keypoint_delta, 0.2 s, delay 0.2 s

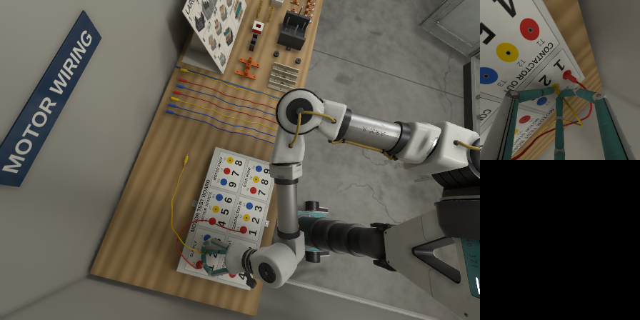R -27 776 -127, -61 79 -3, -79 -61 -4, 11, tips 0 -20 200, 7 3 197, -7 3 197. Base. Camera 847, 11 96 24, 99 -12 0

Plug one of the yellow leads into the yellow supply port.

R497498500497498500504503500i488493496m512494496 B500500500
